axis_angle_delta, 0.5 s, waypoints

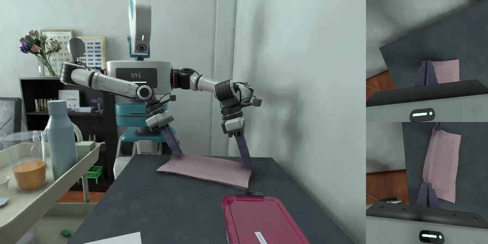R 414 226 787, 14 48 -87, 96 -27 0, 4. L 496 471 786, 10 33 -94, 96 -27 0, 4. Camera 1139 282 1072, -97 -5 -22, -5 100 1

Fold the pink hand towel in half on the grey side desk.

right position: 4.5 -1.5 3.8; gripper: 0.0
left position: 3.8 -1.2 3.8; rotation: -0.10 -0.80 0.59 0.1; gripper: 0.0
